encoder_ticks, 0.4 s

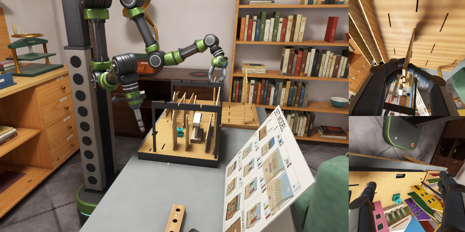R joints 48 -7 125 7 -106 -151, 315 -378 126, -1 56 -83, -35 77 53, 126, tips 0 -75 145, 12 74 146, -12 74 146. L joints -4 18 99 18 -81 -166, 592 90 159, -14 -40 -90, 99 -6 -13, 0, tips 0 7 144, 12 -7 146, -12 -8 146. Torso joints 658. Base. Camera 670 -1340 529, -20 91 -38, 98 21 0
2589,1965,3475,2130,837,326,126,0,-75,145,12,74,146,-12,74,146,1998,2247,3174,2252,1124,164,0,0,7,144,12,-7,146,-12,-8,146,658,0,0,2048

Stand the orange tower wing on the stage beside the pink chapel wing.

2590,1965,3476,2130,837,325,126,0,-75,145,12,74,146,-12,74,147,1965,2224,3286,2235,1017,222,0,0,-17,129,12,14,134,-12,14,134,658,0,0,2048
